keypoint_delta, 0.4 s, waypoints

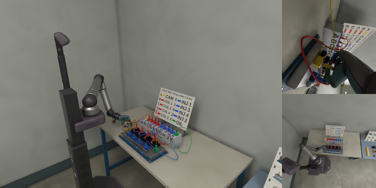R -144 809 1436, 42 40 -82, 89 0 46, 3, tips 20 34 106, 19 57 107, 6 45 63, -10 43 56, -22 42 51. Base. Camera 903, -1 32 95, 100 4 0

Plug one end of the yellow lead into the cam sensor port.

R495507502509501504501498500t500508496i501493496m500499500r500500500l500500500
